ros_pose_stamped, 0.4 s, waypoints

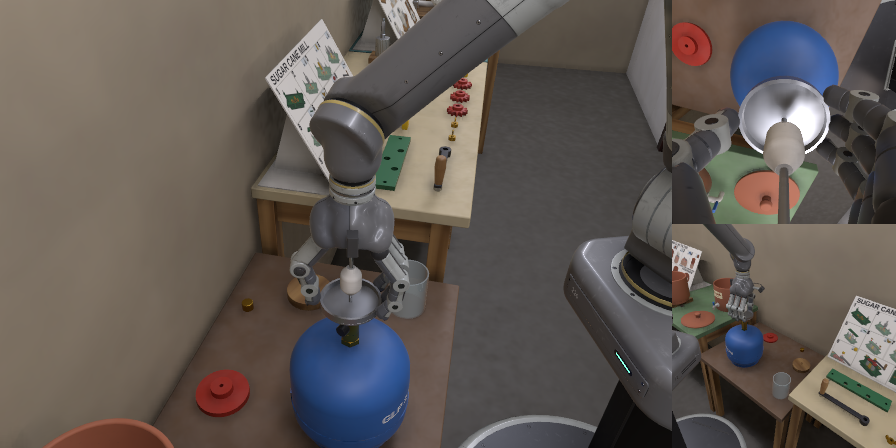R 476 -103 297, 0 0 -100, -99 13 0, 88, tips 0 -56 176, 30 45 178, 0 55 178, -30 47 178. Base. Camera 569 497 865, -10 -80 -59, -99 12 -1
pose: {position: {x: 0.4763, y: -0.1031, z: 0.2972}, orientation: {x: 0.660, y: -0.752, z: 0.002, w: 0.000}}
gripper: {position: 0.0881}
thumb: {thumb_x: 0.0000, thumb_y: -0.0563, thumb_z: 0.1760}
index: {index_x: 0.0303, index_y: 0.0451, index_z: 0.1778}
middle: {middle_x: 0.0000, middle_y: 0.0551, middle_z: 0.1780}
ring: {ring_x: -0.0303, ring_y: 0.0471, ring_z: 0.1778}
base: {forward: 0.0000, left: 0.0000, turn_left: 0.000}

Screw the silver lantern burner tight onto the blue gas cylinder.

pose: {position: {x: 0.4764, y: -0.1029, z: 0.2960}, orientation: {x: 0.656, y: -0.755, z: 0.002, w: -0.001}}
gripper: {position: 0.1080}
thumb: {thumb_x: 0.0000, thumb_y: -0.0663, thumb_z: 0.1760}
index: {index_x: 0.0303, index_y: 0.0632, index_z: 0.1778}
middle: {middle_x: 0.0000, middle_y: 0.0647, middle_z: 0.1780}
ring: {ring_x: -0.0303, ring_y: 0.0623, ring_z: 0.1778}
base: {forward: -0.0001, left: 0.0000, turn_left: 0.000}
